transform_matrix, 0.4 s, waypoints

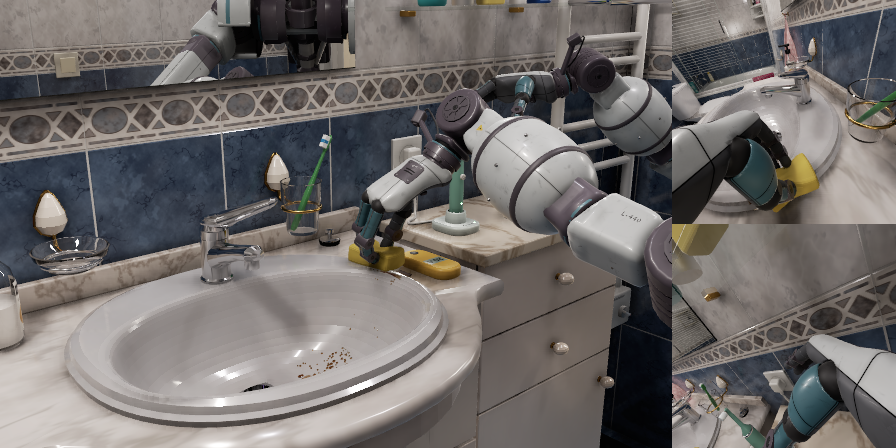R 604 -300 1077, 56 67 -49, 78 -62 4, 119, tips 21 -14 152, 30 130 154, 6 130 155. L 806 102 920, 24 -21 -95, -66 -75 0, 22, tips 22 -36 153, 30 -77 154, 6 -79 155. Camera 724 1259 1312, 12 -95 -29, -99 -12 -2
right matrix: 0.273 0.780 0.564 0.604 0.404 -0.625 0.668 -0.300 0.873 0.045 -0.485 1.077; gripper: 0.119; thumb: 0.021 -0.014 0.152; index: 0.030 0.130 0.154; middle: 0.006 0.130 0.155
left matrix: 0.713 -0.659 0.241 0.806 -0.623 -0.752 -0.213 0.102 0.322 0.002 -0.947 0.920; gripper: 0.022; thumb: 0.022 -0.036 0.153; index: 0.030 -0.077 0.154; middle: 0.006 -0.079 0.155

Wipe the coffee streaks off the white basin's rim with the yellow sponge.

right matrix: 0.273 0.779 0.564 0.603 0.404 -0.625 0.668 -0.299 0.873 0.046 -0.486 1.078
left matrix: 0.649 -0.732 0.207 0.768 -0.694 -0.681 -0.234 0.138 0.313 0.008 -0.950 0.919; gripper: 0.020; thumb: 0.021 -0.037 0.153; middle: 0.006 -0.078 0.154
